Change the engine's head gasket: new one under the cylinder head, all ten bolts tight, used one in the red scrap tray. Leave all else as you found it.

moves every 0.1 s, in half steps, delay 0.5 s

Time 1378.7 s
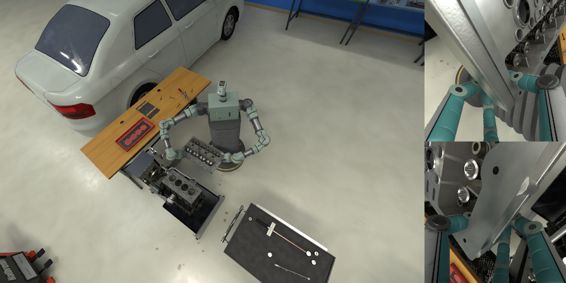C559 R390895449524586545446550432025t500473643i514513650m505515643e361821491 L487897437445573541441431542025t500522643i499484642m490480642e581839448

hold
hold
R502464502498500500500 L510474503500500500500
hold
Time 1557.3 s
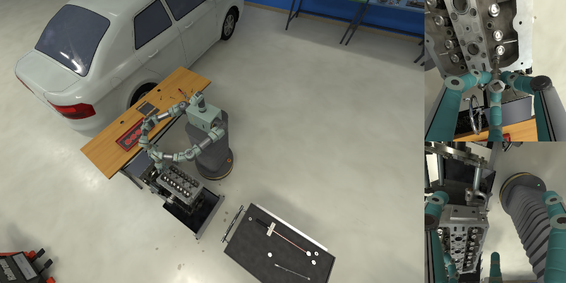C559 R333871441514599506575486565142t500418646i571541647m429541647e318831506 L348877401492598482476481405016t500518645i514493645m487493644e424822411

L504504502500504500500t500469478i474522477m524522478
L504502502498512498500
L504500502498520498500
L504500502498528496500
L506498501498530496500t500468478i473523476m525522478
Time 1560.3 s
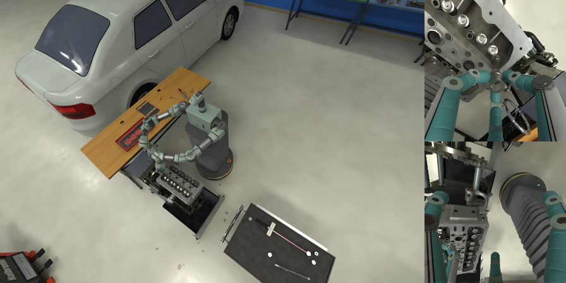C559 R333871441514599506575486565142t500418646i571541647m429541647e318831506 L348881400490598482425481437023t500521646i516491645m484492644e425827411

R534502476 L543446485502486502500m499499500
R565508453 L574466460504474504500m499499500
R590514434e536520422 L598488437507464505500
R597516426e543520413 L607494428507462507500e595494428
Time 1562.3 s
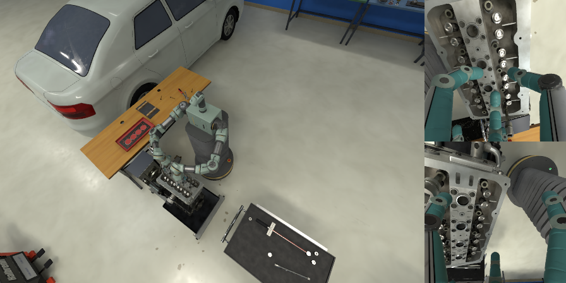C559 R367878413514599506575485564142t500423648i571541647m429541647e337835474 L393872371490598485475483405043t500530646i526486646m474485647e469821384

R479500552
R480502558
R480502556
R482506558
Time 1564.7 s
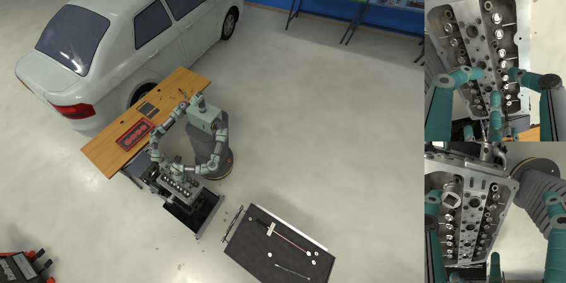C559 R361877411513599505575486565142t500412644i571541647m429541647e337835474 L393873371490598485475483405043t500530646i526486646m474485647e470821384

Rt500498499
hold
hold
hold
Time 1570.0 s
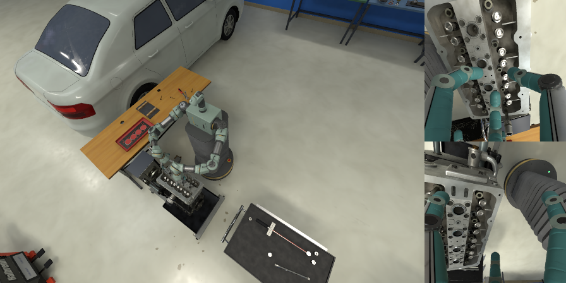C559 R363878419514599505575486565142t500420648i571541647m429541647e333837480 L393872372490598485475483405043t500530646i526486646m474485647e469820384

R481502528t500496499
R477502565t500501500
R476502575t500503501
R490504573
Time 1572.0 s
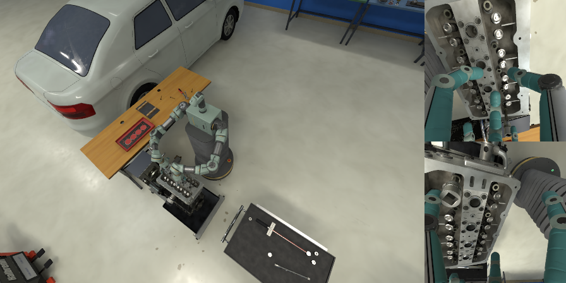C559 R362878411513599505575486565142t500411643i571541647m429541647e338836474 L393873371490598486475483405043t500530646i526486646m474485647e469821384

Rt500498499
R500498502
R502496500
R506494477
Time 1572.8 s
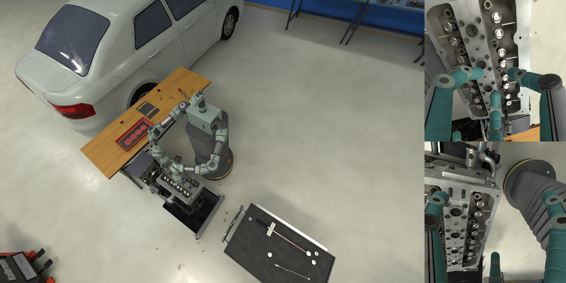C559 R362879422514599506575486565142t500418647i571541647m429541647e331837483 L393873371490598485475483405043t500530646i526486646m474485647e469821384

R503490431t500486495
R483498476t500484495
R483502528t500495498
R477502567t500501500
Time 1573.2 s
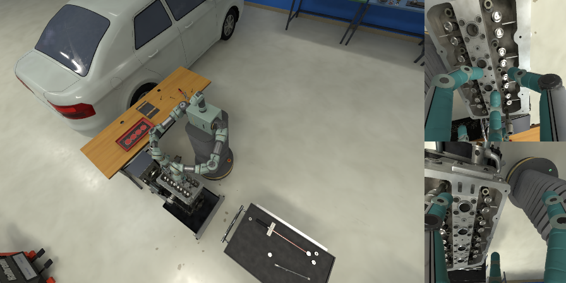C559 R363878415514599506576485563142t500428650i571541647m429541647e334836478 L393872372490598485475483405043t500530646i526486646m474485647e469821384

R476500575
R488504574t500504502
R507508568t500510505
R518504522t500509504
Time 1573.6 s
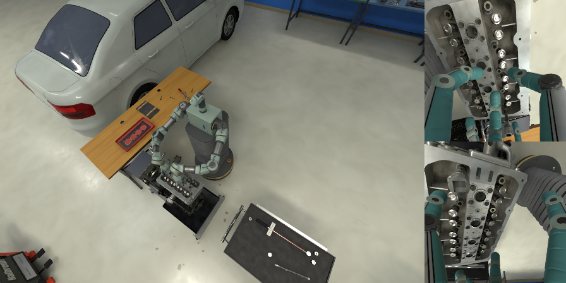C559 R364878406514599507575485564142t500415646i571541647m429541647e340835471 L393873370490598486475484404043t500530646i526486646m474485647e469821384

R519496472t500503501
R520492438t500499500
R523490435t500498499
R515488434t500493497e556498440
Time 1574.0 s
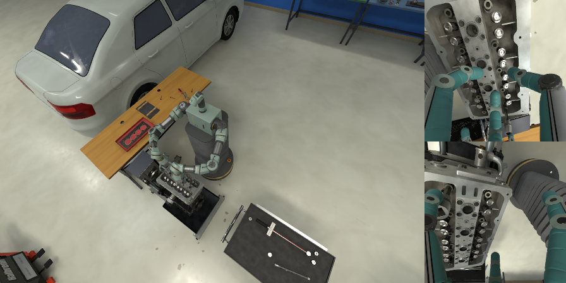C559 R361879417513599505575486565142t500415645i571541647m429541647e334837479 L393872372490598485475483405043t500530646i526486646m474485647e469820384

R499488436t500486495
R483496476t500486495
R481502528t500495498
R477504565t500501500
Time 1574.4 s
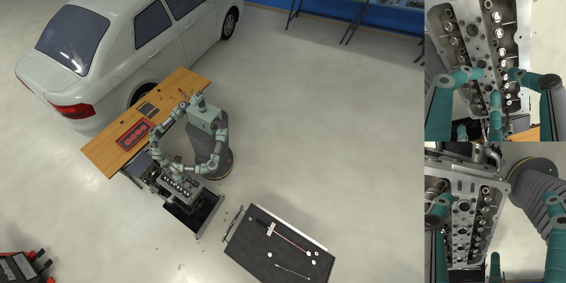C559 R364879415514599506576485564141t500428651i571541647m429541647e335837477 L393872372490598485475483405043t500530646i526486646m474485647e469821384

R477502573
R489504571t500505502
R507508568t500510505
R519502524t500510504
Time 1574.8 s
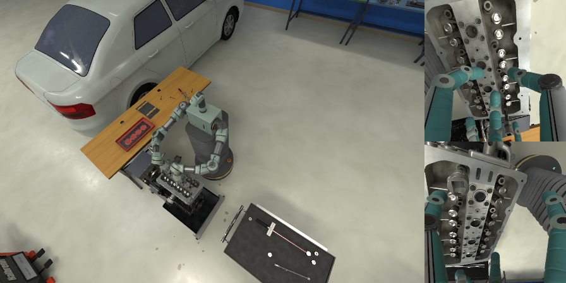C559 R364878405514599507575485565142t500415646i571541647m429541647e342836469 L393873371490598486475484404043t500530646i526486646m474485647e469821384

R519496474t500503501
R522490439t500499500
R523492433t500498499
R515488432t500493498
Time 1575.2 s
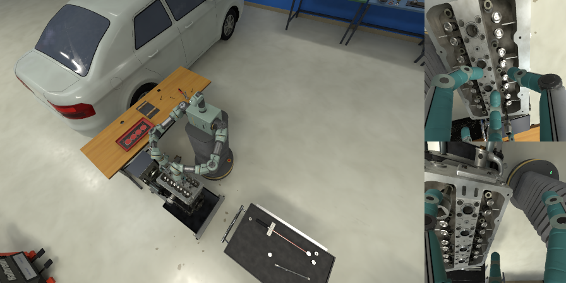C559 R360879417513599505575486565142t500414645i571541647m429541647e334837478 L393872372490598485475483405043t500530646i526486646m474485647e469820384

R499488434t500486495
R484494478t500485495
R481500530t500496498
R477502565t500501500
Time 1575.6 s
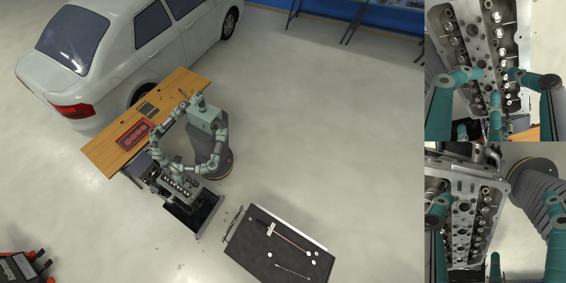C559 R364879415514599506576485564142t500428650i571541647m429541647e335837477 L393872372490598485475483405043t500530646i526486646m474485647e469821384

R475502573t500503501e457518551
R489506571t500505502e465524548
R507508568t500510504e470522543
R518502522t500509504
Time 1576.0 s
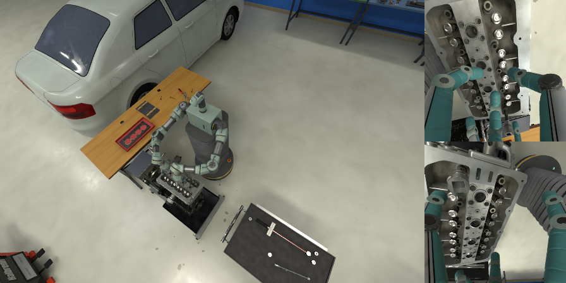C559 R364878407514599507575485565142t500415646i571541647m429541647e340835471 L393873371490598486475484404043t500530646i526486646m474485647e469821384

R519494472t500502501
R522492439t500499500
R523492435t500498499
R515490434t500493497
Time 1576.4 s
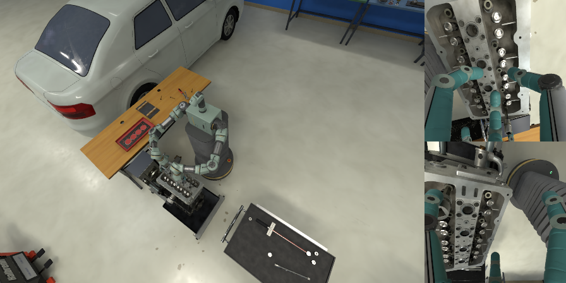C559 R360879417513599505575486565142t500415645i571541647m429541647e334837479 L393872372490598485475483405043t500530646i526486646m474485647e469820384

R499488434t500486495
R483494476t500486495
R481500528t500495498
R477502565t500501501
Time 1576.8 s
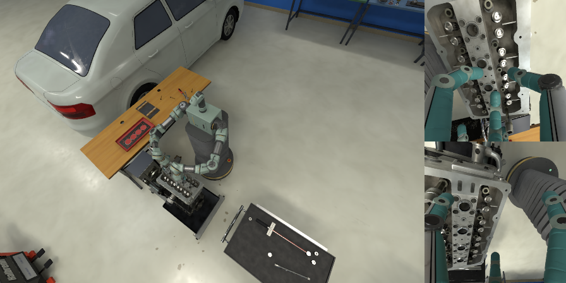C559 R364879415514599506576485564141t500428650i571541647m429541647e335838477 L393872372490598485475483405043t500530646i526486646m474485647e469821384

R475504573t500503501
R490506573t500505502
R507510568t500511504
R521502524t500510504
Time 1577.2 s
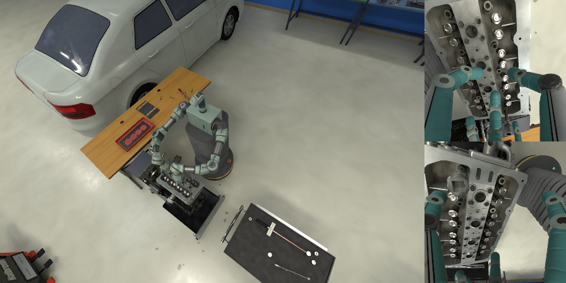C559 R364878405514599507575485565142t500415646i571541647m429541647e342835469 L393873371490598486475484404043t500530646i526486646m474485647e469821384

R519494472t500503501e529504467
R522490439t500499500
R523490433
R515490432t500492497
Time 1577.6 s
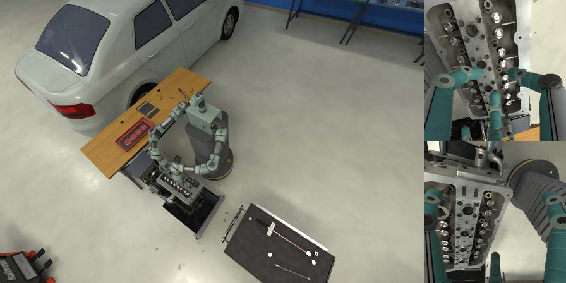C559 R360879417513599505575486565142t500415645i571541647m429541647e334837479 L393872372490598485475483405043t500530646i526486646m474485647e469821384

R497490434t500485495
R484496478t500486495
R481500530t500496499
R477502567t500502501
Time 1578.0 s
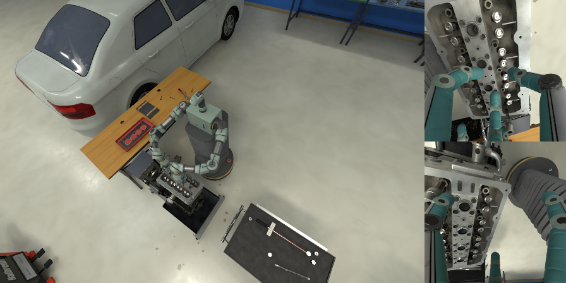C559 R364879415514599506576485564141t500428650i571541647m429541647e335838477 L393872372490598485475483405043t500530646i526486646m474485647e469821384

R475502573
R489504571
R505510572t500510504
R515506551t500509503
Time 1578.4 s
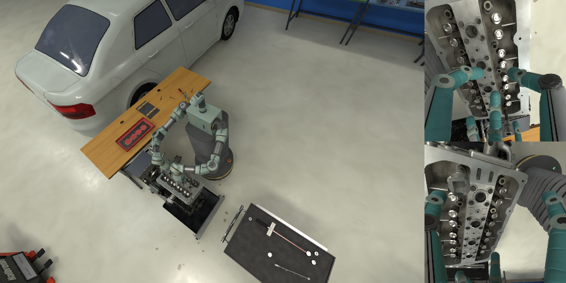C559 R364878405514599507575485565142t500415646i571541647m429541647e343836469 L393873371490598486475484404043t500530646i526486646m474485647e469821384

Rt500503501
R505498506t500499500
hold
R500498502
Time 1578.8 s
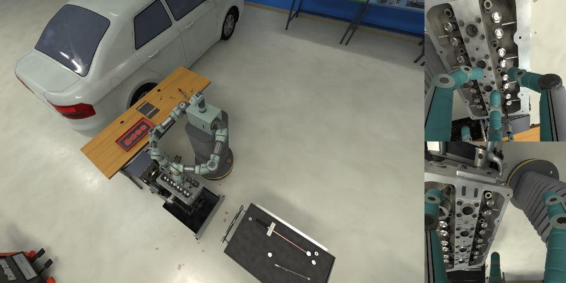C559 R361879419513599505575486565142t500417646i571541647m429541647e332838481 L393872372490598485475483405043t500530646i526486646m474485647e469820384

hold
hold
hold
R500498502
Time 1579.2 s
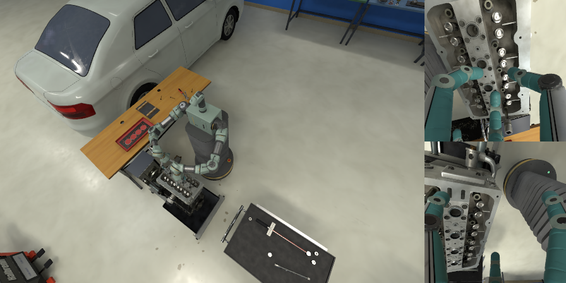C559 R362880422514599506575486565142t500419647i571541647m429541647e331838483 L393872372490598485475483405043t500530646i526486646m474485647e469821384

hold
hold
R505494475
R511490449e539500450
R521488431e553498434
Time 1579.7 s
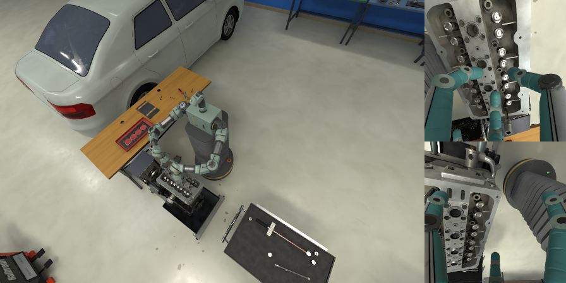C559 R362880422514599506575486565142t500418647i571541647m429541647e331838483 L393872372490598485475483405043t500530646i526486646m474485647e469821384

R523490433
R519488432
R505488431t500487495
R485494473t500484494
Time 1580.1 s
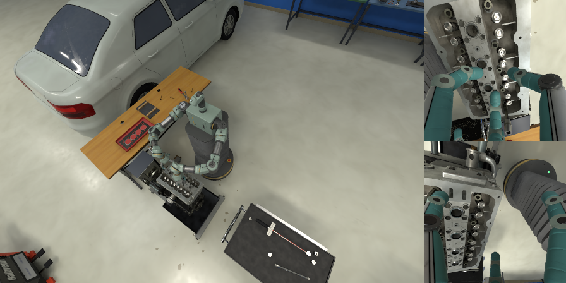C559 R362880418514599506575486565142t500418647i571541647m429541647e333838480 L393872372490598485475483405043t500530646i526486646m474485647e469821384

R481500526t500493497
R475502565t500500499
R476502575t500503501
R490504573
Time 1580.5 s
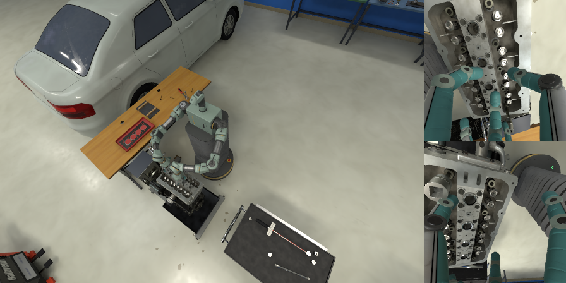C559 R365878409514599506575485564142t500427650i571541647m429541647e339837473 L393872372490598485475483405043t500530646i526486646m474485647e469821384

R507508568t500509505
R518504522t500508504
R519496472t500502501
R522492439t500499500
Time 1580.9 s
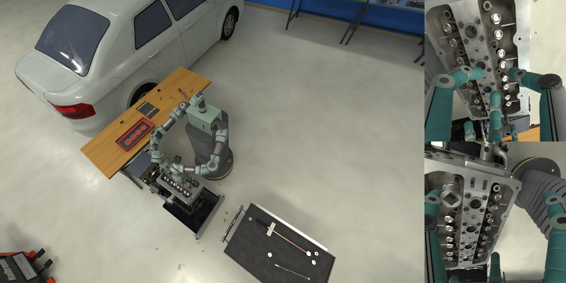C559 R361879411513599506575486565142t500412644i571541647m429541647e338837473 L393873371490598486475484404043t500530646i526486646m474485647e469821384

R523490435t500498499e554498438
R517490432t500493497
R499490434t500486495
R483496476t500485494
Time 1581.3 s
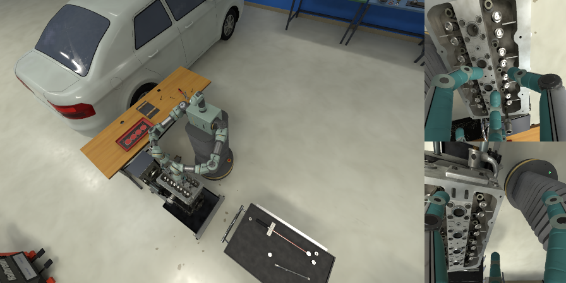C559 R362880420514599505575486565142t500420648i571541647m429541647e332838482 L393872372490598485475483405043t500530646i526486646m474485647e469820384

R481500528t500495498
R477502565t500501500
R475500573
R487504572
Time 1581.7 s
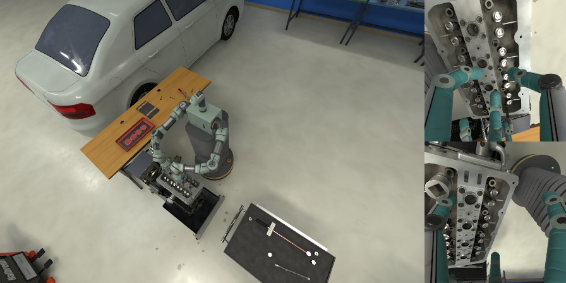C559 R366879409514599506575485564142t500425649i571541647m429541647e339838473 L393872372490598485475483405043t500530646i526486646m474485647e469821384

R507508566t500510505
R518504522t500508504
R519496474t500502501
R522490439
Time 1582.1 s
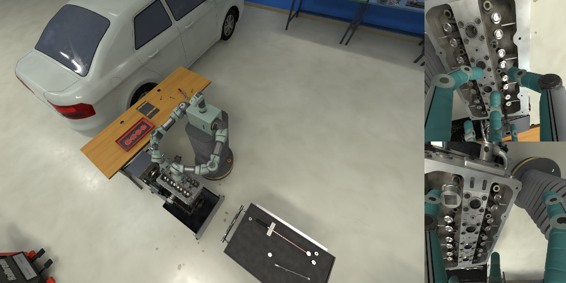C559 R362879411513599506575486565142t500411644i571541647m429541647e338837473 L393873371490598486475483405043t500530646i526486646m474485647e469821384

R523490435t500498499
R515488432t500493497
R499488434t500485495
R483496476t500484494e520502480
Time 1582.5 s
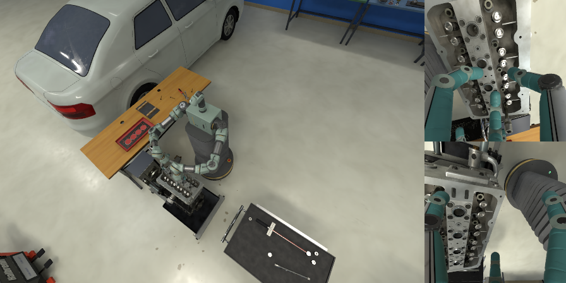C559 R362880418514599505575486565142t500420648i571541647m429541647e333839480 L393872372490598485475483405043t500530646i526486646m474485647e469821384

R481500528t500494498
R477502565t500501500
R475500573
R489504571t500505502
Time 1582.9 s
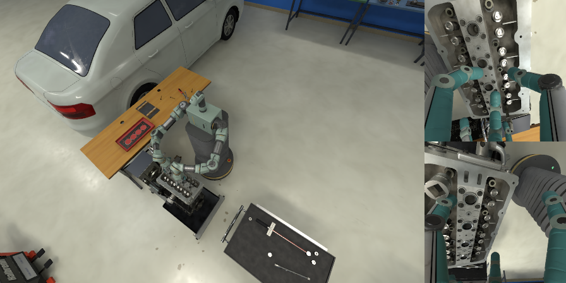C559 R365879407514599506575485564142t500421648i571541647m429541647e341836470 L393872372490598485475483405043t500530646i526486646m474485647e469821384

R507508566t500510504
R518504522t500508504
R519496472t500502501
R522492439t500499500
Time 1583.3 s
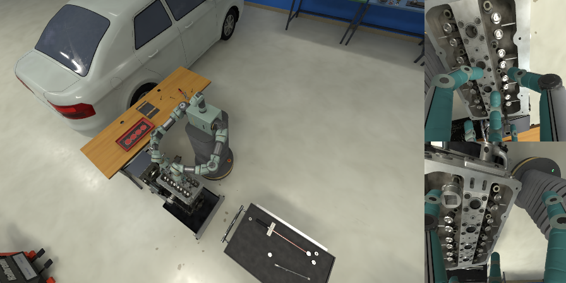C559 R361879412513599505575486565142t500410643i571541647m429541647e336838476 L393873371490598485475483405043t500530646i526486646m474485647e469820384

R523490433t500498499
R517488432t500492497
R501488434t500485495
R483496476t500484494e518504484
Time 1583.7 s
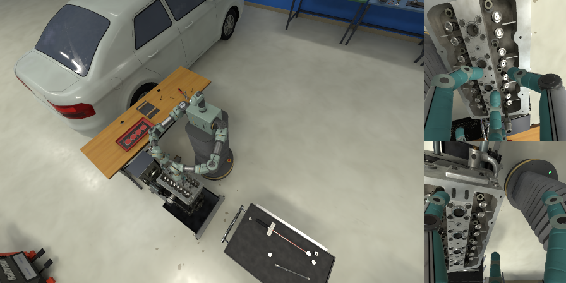C559 R362880418514599505575486565142t500420648i571541647m429541647e333839480 L393872372490598485475483405043t500530646i526486646m474485647e469821384

R481500528t500494498
R477504565t500501500
R475500573
R488504574t500505502
